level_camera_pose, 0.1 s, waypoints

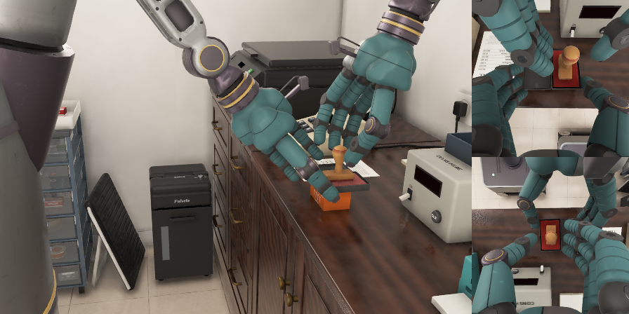R 228 334 976, -36 93 -6, -17 0 98, 65, tips 0 -48 232, 37 45 234, 0 45 234, -37 45 235. L 172 411 1003, 66 74 13, 19 0 -98, 142, tips 0 89 232, 37 -74 235, 0 -81 234, -37 -75 235. Camera 480, 0 35 94, 100 -1 0
R557584494464593494483500598065t500500500i500500500m500500500r500500500 L543603501566574513519500402142t500500500i500500500m500500500r500500500

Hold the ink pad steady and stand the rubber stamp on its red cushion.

R559579494464593493483500599065 L543602501566574513519500402144t500502500i500498500m500498500r500498500
